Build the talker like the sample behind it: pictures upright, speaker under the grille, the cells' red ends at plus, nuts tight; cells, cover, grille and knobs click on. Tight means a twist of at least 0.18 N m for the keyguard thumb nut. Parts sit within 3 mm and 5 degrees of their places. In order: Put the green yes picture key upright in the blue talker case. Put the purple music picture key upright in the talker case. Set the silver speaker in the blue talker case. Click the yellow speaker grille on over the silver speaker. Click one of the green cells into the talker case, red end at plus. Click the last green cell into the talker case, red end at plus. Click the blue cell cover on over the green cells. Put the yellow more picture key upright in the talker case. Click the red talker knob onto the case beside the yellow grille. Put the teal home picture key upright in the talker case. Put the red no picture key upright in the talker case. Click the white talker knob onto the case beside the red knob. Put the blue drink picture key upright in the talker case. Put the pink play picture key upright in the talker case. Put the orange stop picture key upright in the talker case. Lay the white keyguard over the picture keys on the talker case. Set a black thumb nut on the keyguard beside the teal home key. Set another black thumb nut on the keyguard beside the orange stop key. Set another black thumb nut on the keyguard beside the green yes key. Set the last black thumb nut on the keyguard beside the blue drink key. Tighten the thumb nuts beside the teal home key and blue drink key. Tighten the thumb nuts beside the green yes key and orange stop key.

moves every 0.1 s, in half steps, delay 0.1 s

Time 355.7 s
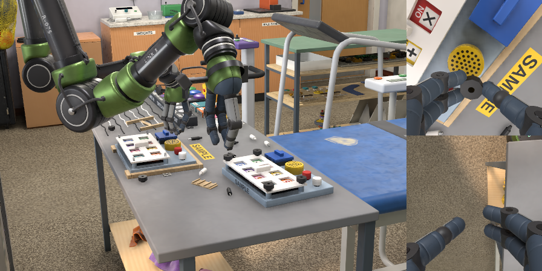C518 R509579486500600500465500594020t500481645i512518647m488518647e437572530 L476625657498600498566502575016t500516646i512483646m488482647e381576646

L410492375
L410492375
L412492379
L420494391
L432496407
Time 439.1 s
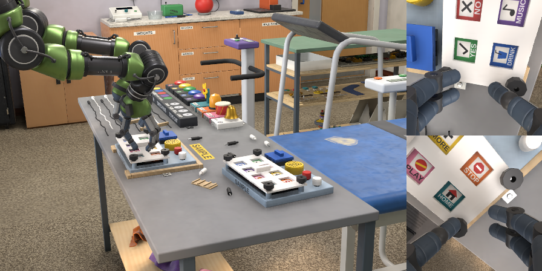C518 R455626620510599502596491473031t500476646i512524646m488524647e390546576 L441626677514599505410514459031t500524645i512476647m488476646e367543672

R518498507496390489500 L506498502493394502500
R518498507496390489500 L509496502493394502500
R513498506494390492500 L509496502493394502500
R509498502492390493500 L510496504493394502500
R509496502491390495500 L510498504495394503500
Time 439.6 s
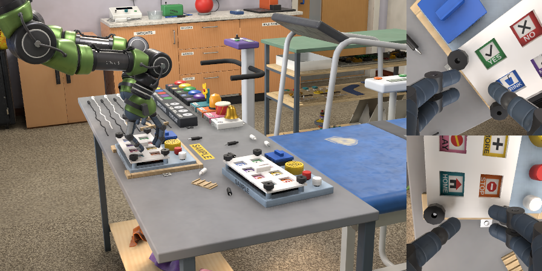C518 R459626622513599509583484554030t500476646i512524646m488524647e395544582 L443625678506600508468509406031t500524645i512476647m488476646e364544675

R510496504491390495500 L515498505495394503500
R511496502491390498500 L515498505495394503500
R511498502491390498500 L515498505496394502500
R511498502491390498500 L515496505496394502500
R511498502491388498500 L513496503496394502500
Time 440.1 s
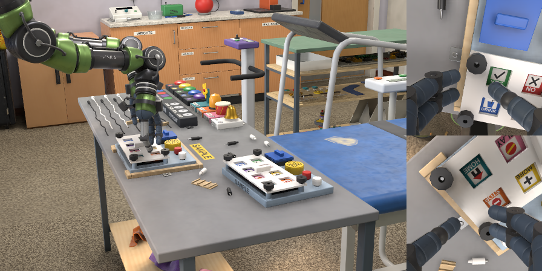C518 R461625623506599511514488598030t500476646i512524646m488524647e394544584 L447625679498600506547506412031t500524645i512476647m488476646e358546675

R511498502492388501500 L517496504497396500500
R513498503492390501500 L517496504500398500500
R513498506493390502500 L516498503502410501500
R512498508494390500500 L514498502503426503500
R513498506494390500500 L510498501503444503500
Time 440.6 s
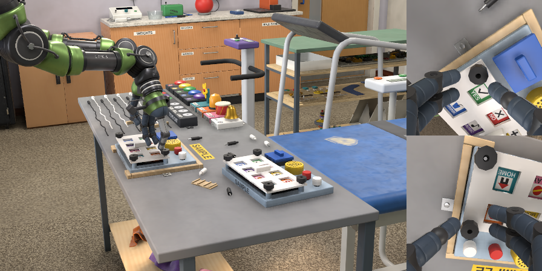C518 R464625624496600506435493576030t500476646i512524646m488524647e389546582 L450625680493600501595507469031t500524645i512476647m488476646e354548673

R515498505496390499500 L510498501503460503500
R517498504496390499500 L506498500502476501500
R517496504498394499500
R517496504502406501500t500499500
R514498502500420503500
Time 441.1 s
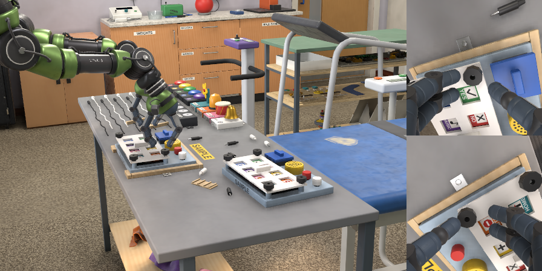C518 R468625625493600499400493503031t500476646i512524646m488524647e386547578 L452625680492600501599508492031t500524645i512476647m488476646e356547672

R511498502500440503500
R509498502502456501500
R504498501502474501500
R500498500502488501500
R498498499
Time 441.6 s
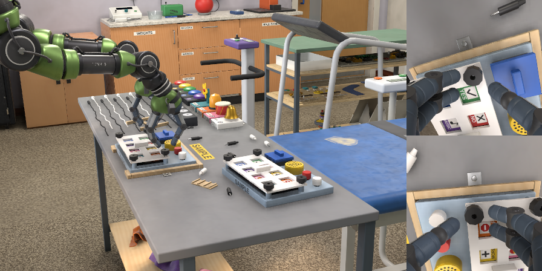C518 R471625626492600497407492465031t500475646i512524646m488524647e387547577 L452625680492600501599508492031t500524645i512476647m488476646e356547672

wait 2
L497498500
R498500499
R497506500 L496504502
R499512502 L497512503
R499518502 L497518503502498501500
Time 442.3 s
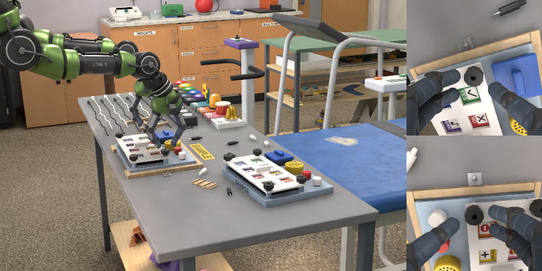C518 R471625625492600497407491465031t500475646i512524646m488524647e387547577 L452625681492600501599508492031t500524645i512476647m488476646e356547672

R499520502 L497520503
R499520502 L497518503
R497518500 L499518502
R498514499 L499514502
R498510499 L498510499
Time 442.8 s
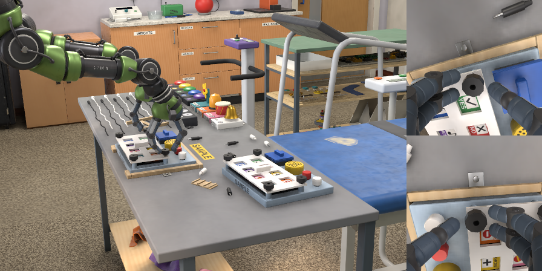C518 R471630626492600497407491465031t500475646i512524646m488524647e388547578 L452630681491600501599509493031t500524645i512476647m488476646e357547672

hold
L498500499
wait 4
L497498500
hold
hold
R498500499500502500500t500505500i500495500m500495500 L497500500500502500500t500495500i500506500m500505500
R497500497500504500500 L497500500500504500500
R497498497500506500500t500505500i500495500m500495500 L498500499500506500500t500495500i500506500m500505500
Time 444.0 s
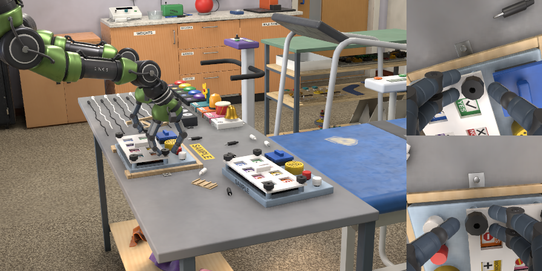C518 R471631626492600497407491465030t500476646i512523646m488523647e389547578 L452631682491600501599509493029t500523645i512477647m488477646e357547672

R497498497500510500500t500505500i500495500m500495500 L498498499498510499500t500495500i500506500m500505500
R498498499500520500500t500505500i500495500m500495500 L498498499500520500500t500500499i500506500m500505500
R498498499500532500500t500501500i500495500m500499500 L498498499500532500500t500501500i500501499m500505500
R498498499500556500500i500495500 L497498497500556500500t500495498i500504498m500502499
R497500497500580500500t500505498i500498499m500495498 L497498497500578500500t500487496i500508497m500505498
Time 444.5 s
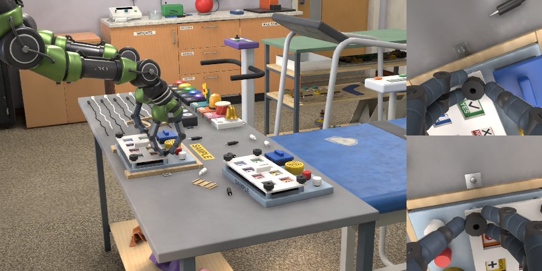C518 R471631625491600498403491476018t500481646i512516647m488518647e389546578 L452631681491600502598509481019t500520645i512484647m488484647e358547673

R498500496500604500500t500512496i500495498m500490497 L497500497500602500500t500483494i500512496m500510496
R500500497500618500500t500518493i500492496m500486495 L497500497500618500500t500486495i500510496m500509496
R498498496498628499500t500518492i500490496m500484494 L495498496498628499500t500485494i500511496m500510496
R497498497498630499500t500512495i500494497m500488496 L494498498497632500500t500484493i500512495m500511495
R497498497498632499500i500493497m500487495 L494498498499632502500
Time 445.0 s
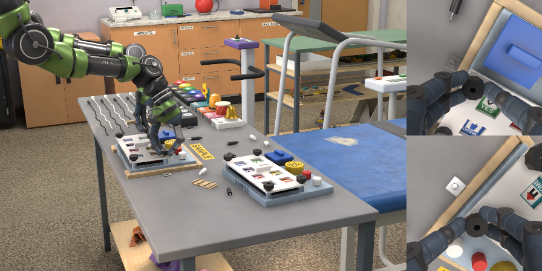C518 R470631625492600505414490550014t500484645i512514646m488518647e393544584 L452631681495600508558510419015t500517645i512486646m488485646e364544675

R497498497500632500500t500513495i500491497m500486495 L493498499499632502500m500510496
R497498497500632500500t500515494i500489496m500484494 L493498499499632502500
R496496499499632502500 L493498499500632503500
R496496499499630502500i500488496 L493498502502632501500
R496496499499630502500 L493498502502632501500
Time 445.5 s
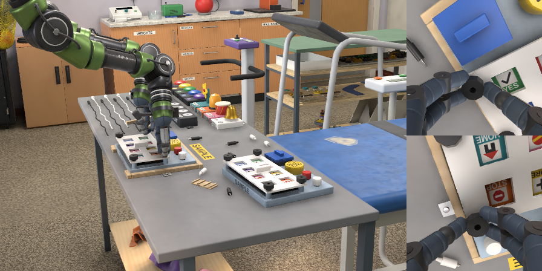C518 R470632625499600509486491599014t500485645i512514646m488518647e405538591 L451631681503600508472509405014t500517644i512486646m488485646e378538678

R497498500500632500500 L493498502500630503500
R497498500502632501500 L495498503500630503500
R498496499502632501500 L493498505502630501500
R498496499502632501500 L496498505502632501500
R498498499502634501500 L496498505502632501500
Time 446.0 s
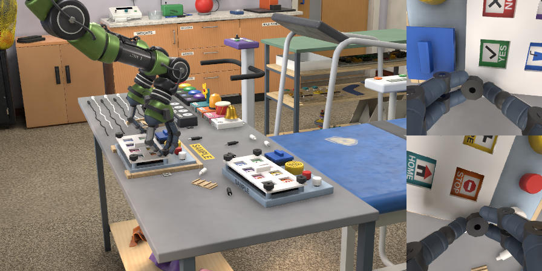C518 R469632625507600506575491565014t500485645i512514646m488518647e414532593 L451631681509600502404509473014t500516644i512485646m488485646e387532675

R498498499502634501500 L498498506503632500500
R498498499502634501500 L498498506503630500500
R498498499503632500500 L499498504503630500500t500486495i500514495m500511496
R500498497503632500500 L500498503503632500500
R500498497501634498500 L500498503501632498500
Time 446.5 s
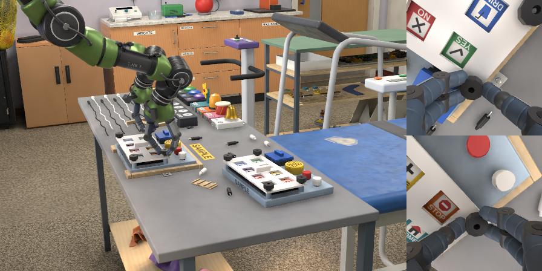C518 R469631626508600496592491463014t500484645i512514646m488517647e411536587 L451631682505600493432509573014t500516644i512484646m488484646e381536670

R500498497501634498500 L502498501501632498500
R500498497501634498500 L502498501501632498500
R500498497503632500500 L500498500501632498500
R500498497503632500500 L501498498500632497500
R500498497501630498500 L501498498500630497500
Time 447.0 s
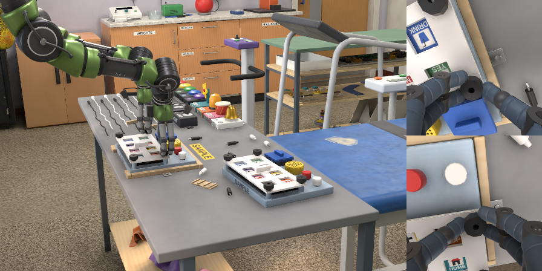C518 R470632626501600490518490402014t500483645i512513646m488516646e399543580 L451631682496600491525509596014t500516644i512485646m488484646e368543669

R500498497500628497500 L500498497500626497500
R498498499501614496500 L500498497498612496500
R498498499501596496500 L498498499498594496500
R498498499503562497500 L500498500500562494500
R498498499503532497500
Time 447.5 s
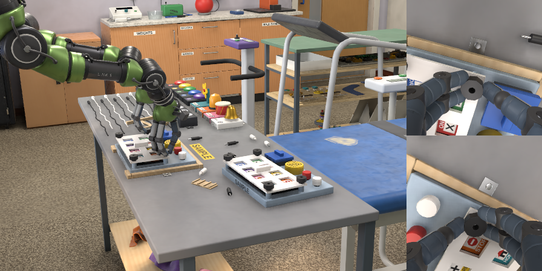C518 R470632626493599492439490421014t500483645i512512646m488516646e390546577 L452631682490599496588510546014t500516645i512485646m488484646e359546671

L500498500500510497500
hold
hold
R497496500498498499500t500514495i500493497m500489496 L499498502498498499500t500488495i500511496m500510496
R497496500500492500500t500505498i500497499m500496499 L497496500498494499500t500496499i500504499m500504499
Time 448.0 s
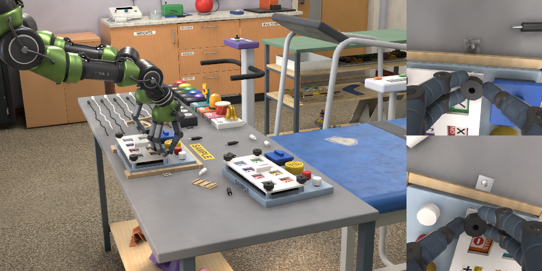C518 R470632626493600495424491436014t500483645i512512646m488516646e389547577 L452631682491600499596509527014t500516645i512485646m488484646e358547671

R497496500500480500500t500499500i500501500m500501500 L499496502498480499500t500501500i500499500m500499500
R497494500501462498500t500498500i500502500m500502500 L499494502498460499500t500502500i500498500m500498500
R496494502501430498500t500497500i500503500m500503500 L497494503498430499500t500503500i500497500m500497500
R495494503501402498500t500497500i500504500m500504500 L496494502500402497500t500503500i500496500m500496500
R495496503500382500500t500495500i500508500m500505500 L497496500500382497500t500505500i500493500m500495500
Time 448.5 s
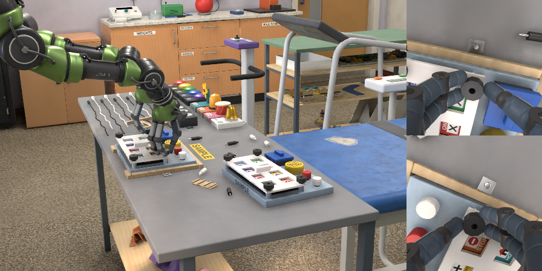C518 R470631626494600493440491421020t500479646i512515646m488518647e390546577 L451631682491600496588510547020t500520645i512483647m488481646e359546671

R496496502501372498500t500495499 L499496502501370498500
R499496502501366498500t500498500m500503500 L499496502501366498500
R498498499503366500500 L497498500503366500500
R497498500502366501500 L496498499503366500500
R496498499502366501500t500501500i500501500 L496498499500366500500
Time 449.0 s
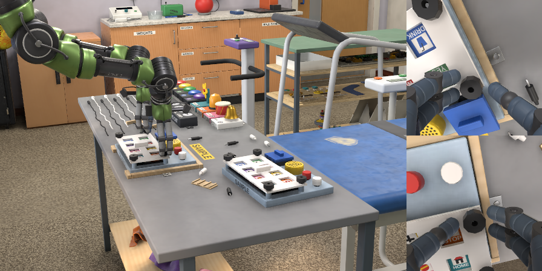C518 R470631626503600491530491405031t500474645i512522646m488523647e399543580 L451631682499600491512509599031t500524645i512476647m488477646e368543669

R494496498500366500500 L493498499500366500500
R494496498500366500500 L493498499500366500500
R495496496499366502500 L494496498500366500500
R495498496499366502500 L495496496500366500500
R495498496499366502500 L497496497499366502500
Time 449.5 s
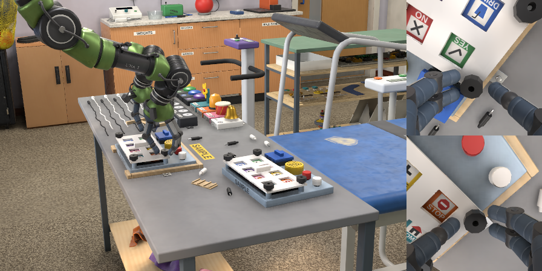C518 R469631625509600499597491477031t500475646i512523646m488523647e411536587 L451631682508600495422509562031t500524645i512476647m488477646e382536671

R497496497500366500500 L495498496499366502500
R498496496500366500500 L497496497500364500500
R498496496498366499500 L495498496500366500500
R498498496498364499500 L498496496498366499500
R500498497498364499500 L498498496498366499500
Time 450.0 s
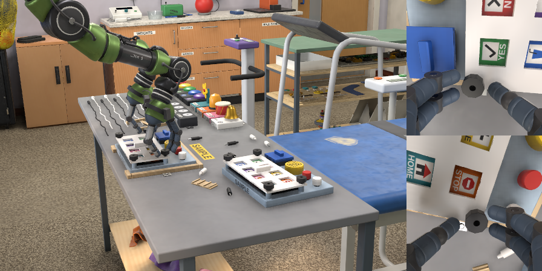C518 R470631625506600507570491571031t500475646i512523646m488523647e413533593 L451631681508600504407509464031t500525645i512476647m488477646e386533676

R501498498498366499500 L500498497498366499500
R501498498498366499500 L501498498498366499500
R501498498500366500500 L501498498498366499500
R501498498500366500500 L501498498498366499500
R501498498501366498500 L501498498498366499500
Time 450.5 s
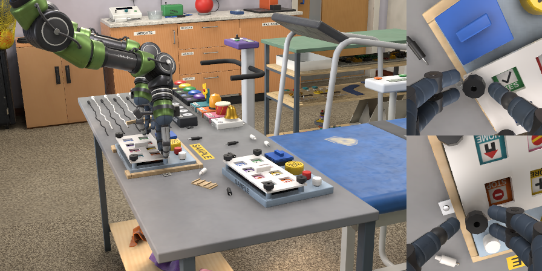C518 R470631625497600509474491596031t500475646i512523646m488524647e402539590 L451631681501600509483510402031t500525645i512476647m488477646e375539677

R500498500500366497500 L501498498498366499500
R500500500500366497500 L500500500501366498500
R499502502500366497500 L500502500501366498500
R499502502501372498500 L500502500501372498500
R500502503501380498500 L502502501500380497500
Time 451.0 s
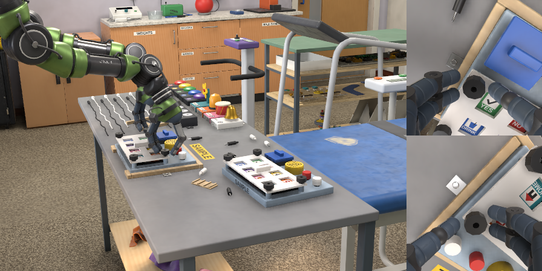C518 R470631625491600502404490527031t500475646i512523646m488524647e392545582 L451631681492599506575510435031t500525645i512476647m488477646e362545674

R502500501503404497500 L502500501500402497500
R503500500501442496500 L500500500500440497500
R500498497501474498500
R498498499 L498498499
hold
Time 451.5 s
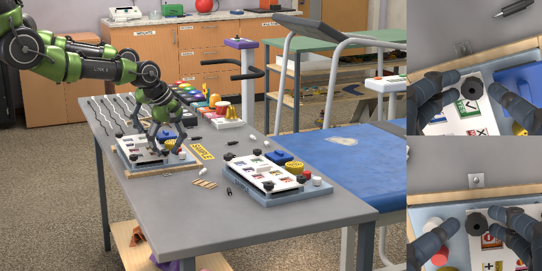C518 R471631626492600497407492465031t500475646i512523646m488524647e389547578 L452631682491600501599509493031t500525645i512476647m488477646e358547672

hold
R496500499500504500500t500505500i500496500m500494500 L498498499500502500500t500496500i500505500m500505500
L497498497500504500500
R496500499500506500500t500505500i500496500m500494500 L497498497500506500500t500496500i500505500
R498498499500510500500t500505500i500496501m500494500 L497500497500510500500t500496500i500505500m500505500
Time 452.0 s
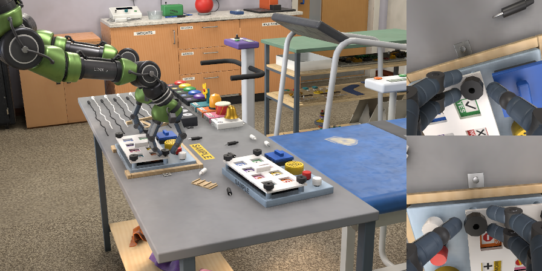C518 R470631626492600497406491466024t500479646i512521646m488520647e389547578 L452631682491600501599509492025t500522645i512479647m488480647e358547672

R498498499500520500500t500501500i500496501m500494500 L498500499500520500500t500496500i500505500m500505500
R498498499500534500500i500495500m500499500 L498498499500534500500t500496500i500505500m500505500
R498500496500556500500i500494500m500499499 L498498499500556500500t500498499i500502499m500502499
R498500496500580500500i500494500 L497500497500580500500t500491496i500507497m500506497
R498500496499602502500i500494500 L497500497500602500500t500485493i500511495m500511495
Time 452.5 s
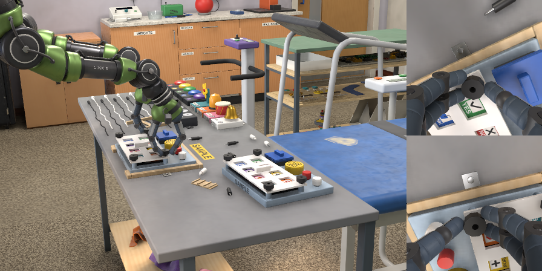C518 R470631625491600499402491485019t500480646i512515647m488517648e389546579 L452631681491600503596509472019t500519646i512483647m488483647e358546673

R500498497498618499500t500504499i500498499m500496499 L497500497500618500500t500483493i500513495m500512495
R498498499498628499500t500510496i500495497m500490496 L495498496500628500500m500511496
R498498499498632499500t500516493i500491495m500485494 L494498498500632500500
R498496499500632500500t500517493i500489495m500483494 L494498498499632502500t500485494
R498496499500632500500t500515494m500483494 L494498498499632502500
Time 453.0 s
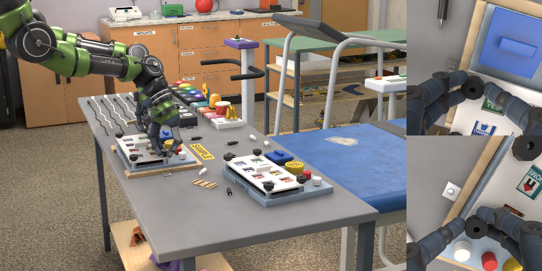C518 R470632625493600506426491566014t500483645i512511646m488518647e395543585 L451631681497600509540510409016t500518644i512484646m488485646e367543676

R498496499499632502500 L494498500499630502500
R498494499499632502500m500482493 L494498500499630502500
R497494497499632502500 L493498502499630502500
R497496497499632502500 L493498502500632503500
R497496497499632502500 L493498502502632501500
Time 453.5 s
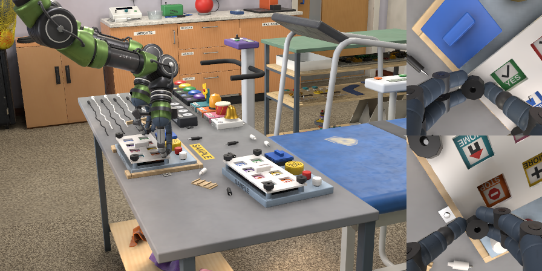C518 R469632625502600509515491598013t500484644i512510646m488518647e407536593 L451632681506600507445509417016t500518644i512484646m488485646e381536678

R497496497500632503500 L495498503502632501500
R497496497502632501500 L495498503502630501500
R497496495502634501500 L495496503502630501500
R497496495502634501500 L496498505503630500500
R495496496502634501500 L496498505503632500500
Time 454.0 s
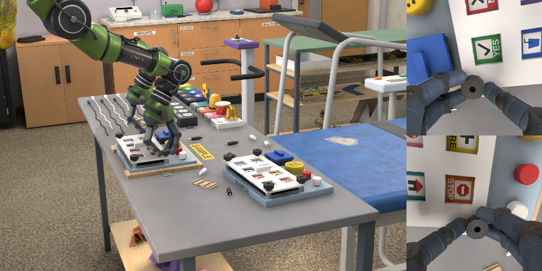C518 R469632626509600503591490540013t500484644i512511646m488518647e415532593 L451632681509600499400509502016t500517644i512483646m488485646e387532674

R497496497502632501500 L496498505503632500500i500515494
R497496497502632501500 L498498506503632500500
R497496497503632503500 L499498504504632498500
R495496496503634503500 L499498504503632497500
R495496496503634500500 L500498503503632497500
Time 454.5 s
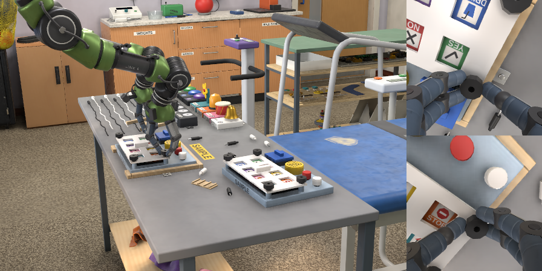C518 R470632626508600494583490445013t500483644i512510646m488517647e409537585 L451632682504600492448509585016t500516644i512482647m488484646e379538670

R495496496503634500500 L500498503501632498500
R494496498503632500500 L499498502501632498500
R494496498503632500500 L499498502503632497500
R493498499501630498500 L499498502501630496500
R493498499501628498500 L499498502501628496500
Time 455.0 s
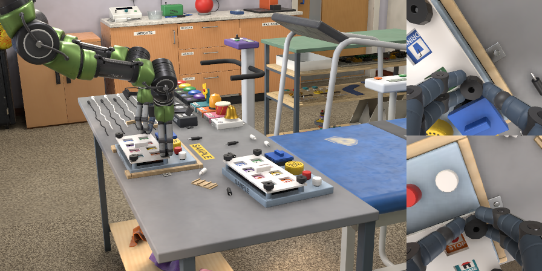C518 R471632626500600491498491400013t500482645i512510646m488517647e397544578 L452632682494600492544510589016t500516644i512483646m488484646e365544669

R494498500501614498500i500492497 L499498502500614497500
R493496502503596500500 L499498502501596496500
R495496503501562498500 L499498502501562496500
hold
R495496503501510498500 L499496502500510497500
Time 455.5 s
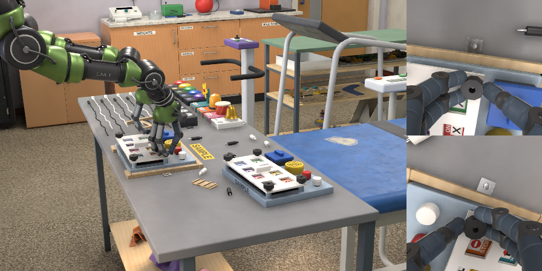C518 R471632625493600494427491432013t500482645i512509646m488516647e390546577 L452632682491600498595509531016t500517644i512483646m488485646e358547671

hold
hold
R495496503501498498500t500513495i500495497m500487495 L499496502498498499500t500489496i500512496m500509497
R495494503500492500500t500505498i500498499m500495498 L497496500498492499500t500496499i500505499m500503499
R493494505500478500500t500499500i500501500m500501500 L499494502498478499500t500501500i500499500m500499500
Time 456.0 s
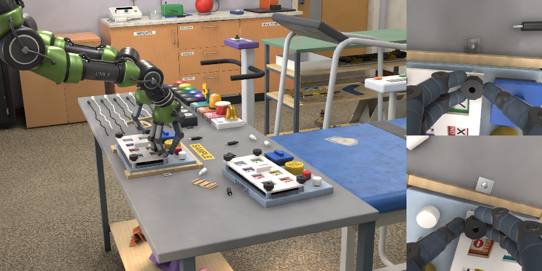C518 R471632625493600494424491436013t500482645i512509646m488516647e389547577 L452632681491600499596509527016t500517644i512483646m488485646e358547671

R493492505500460500500t500498500i500502500m500502500 L497494503500460497500t500502500i500498500m500498500
R493492505501430498500t500498500i500503500m500503500 L497494503500430497500t500502500i500497500m500497500
R492492503501402498500t500497500i500503500m500504500 L496494502500402497500t500503500i500496500m500497500
R495494503503382500500t500494500i500511500m500505500 L497494503500382497500
R496496502502372501500t500494500i500513500 L499496502501372498500t500501500
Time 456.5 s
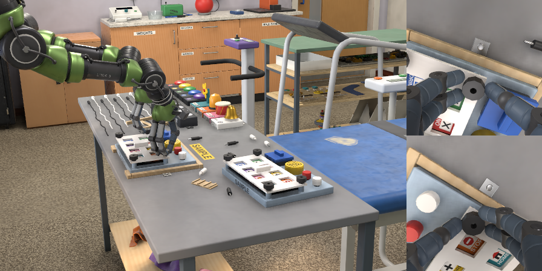C518 R470631626495600492446491416020t500479645i512513647m488519647e391546577 L451631682492600495584509554022t500520645i512481647m488481646e359546670

R497498503502368501500 L499498502501368498500i500498500m500497500
R497498500502366501500t500501500i500504500 L499498502501366498500t500501500i500498500
R497498500503366500500i500499500 L497498500500366500500t500502500
R496496499502366501500 L496496499500366500500t500502501m500498500
R494498498500366500500 L493498499502366501500
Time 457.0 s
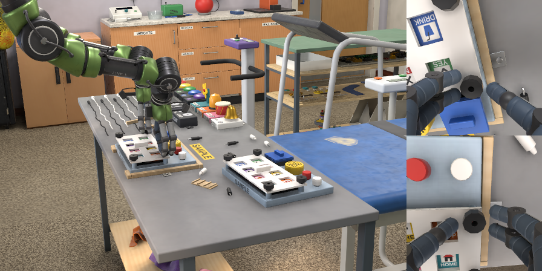C518 R470631626505600492549491413033t500474645i512525647m488523647e402542581 L451631682501600491492509599028t500523645i512477647m488478646e371542669

R494496498500366500500 L491498498502366501500
R495498496500366500500 L494498498499366502500
R495496496500366500500 L494496498500366500500
R495496496499366502500 L497496497500366500500
R497496497499366502500 L495496496500366500500
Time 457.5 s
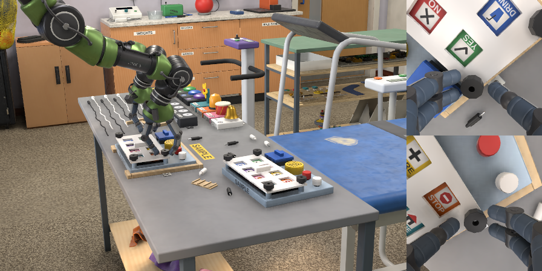C518 R469631625509600499599491487031t500475645i512523647m488523647e413534589 L451631682508600496416509553030t500524646i512477647m488476646e384534672

R498496496499366502500 L497496497498364499500
R498498496500366500500 L497498497497366500500
R498498496498364499500 L498498496497366500500
R500498497498364499500 L498498496500366500500
R501498498498366499500 L498498496500366500500
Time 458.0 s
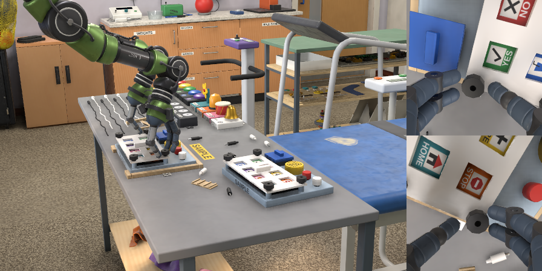C518 R469631625504600508553491584031t500475645i512523647m488523647e411534593 L451631681508600505416509446030t500524646i512477647m488476646e385534677

R501498498498366499500 L500496497498366499500
R500498497501366498500 L501498498498366499500
R501498498501366498500 L501498498498366499500
R500498500500366497500 L501498498498366499500
R502498501500366497500 L501498498500366497500
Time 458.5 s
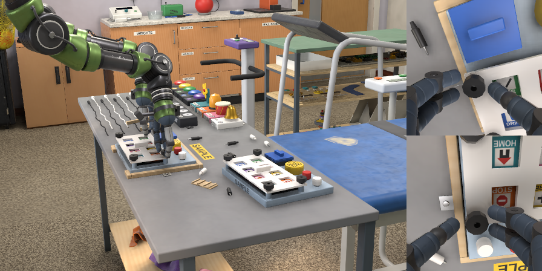C518 R470631625495600509455490589031t500475645i512523647m488523647e400541588 L451631681499600510503510401030t500524646i512477647m488476646e372541677

R500500500500366497500 L500500500501366498500
R499502502501366498500 L500502500501366498500
R499502502501372498500 L502502501500372497500
R500502503501380498500 L502502501500380497500
R502500501501404496500 L502500501500402497500
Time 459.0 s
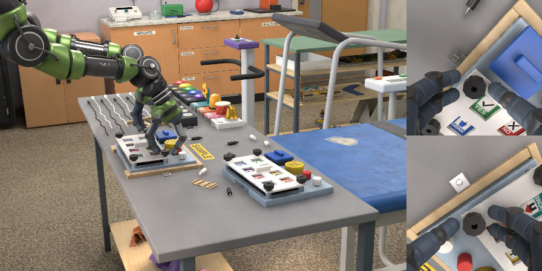C518 R470631625490600501401490508031t500475645i512523647m488523647e390546580 L451631681491599505587510451030t500524646i512477647m488476646e360546674

R503498500501442496500 L501500498500440497500
R501498498500474497500 Lt500501500
L498498499
hold
hold
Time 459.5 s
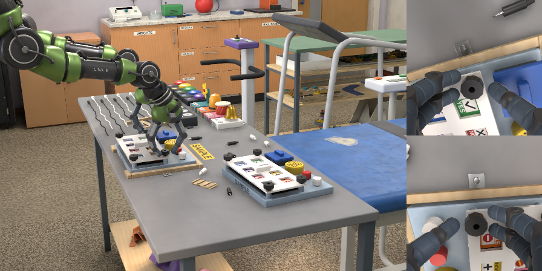C518 R471631626492600497407492465031t500475645i512523647m488523647e389547578 L452631681492600501599508493031t500524646i512477647m488476646e357547672

hold
R496500499500504500500t500502500i500497500m500496500 L498500499500502500500t500496500i500503500m500503500
R496500499500506500500t500504500i500495500m500494500 L496500499500504500500t500495500i500505500m500504500
R496500499500508500500i500495500 L497498500500506500500t500495500i500505500m500504500
R498498499500510500500t500504501i500495500m500494500 L497498500500510500500t500495500i500505500m500504500
R498498499500518500500t500504501i500495500m500494500 L498498499500520500500t500495500i500505500m500504500
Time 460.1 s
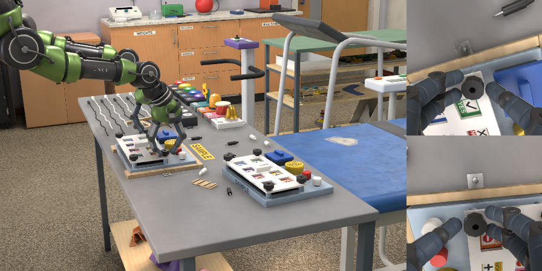C518 R470632625492600497406492467024t500478645i512519647m488519647e388547578 L452632681492600501599509491023t500521646i512481647m488480646e357547672

R498498499500532500500t500505500i500495500m500499499 L497498497500534500500t500494500i500505500m500504500
R498498499500556500500t500503500i500495500 L497500497502556501500t500500499i500505500m500499500
R498500496500580500500t500500499i500495500 L497500497500580500500t500495498i500503499m500502499
R498500496500602500500t500505498i500498499m500496499 L495500496500602500500t500488495i500507497m500507497
R498500496500618500500t500512496i500494498m500491498 L495500496500618500500t500483493i500510495m500511496
